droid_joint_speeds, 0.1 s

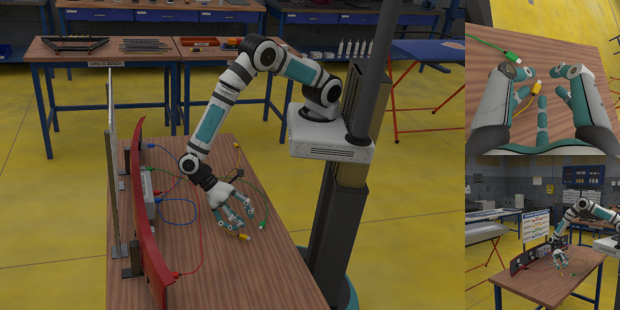R joints -38 56 95 -138 -70 133, 305 393 72, -74 21 -64, 46 86 -24, 50, tips 0 -33 147, 31 -10 146, 20 27 147, -20 26 147, -31 -11 147. Torso joints 786. Base. Camera 311 1441 910, 4 -87 -50, -99 -8 7

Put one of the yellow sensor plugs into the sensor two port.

[-0.10, 0.19, -0.14, 0.03, 0.04, -0.02, 0.69, 0.000, 0.000, 0.000, 0.000, 0.000, 0.000, 0.000, 0.000, 0.000, 0.000, 0.000, 0.000, 0.000, 0.000, 0.000, 0.000, 0.000, 0.000, 0.00]
